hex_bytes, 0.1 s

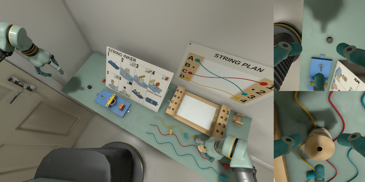R 309 742 -5, 0 100 0, -85 0 -52, 62, tips 0 -39 146, 34 20 147, -34 20 147. L -500 535 388, 0 100 0, -14 0 99, 60, tips 0 38 146, 33 -19 146, -33 -19 147. Base. Camera 793, -7 91 42, 100 8 0

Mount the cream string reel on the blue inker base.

800801839800800800902800800800800800800800800800800800800800800800942800800800800800800800800800800800800
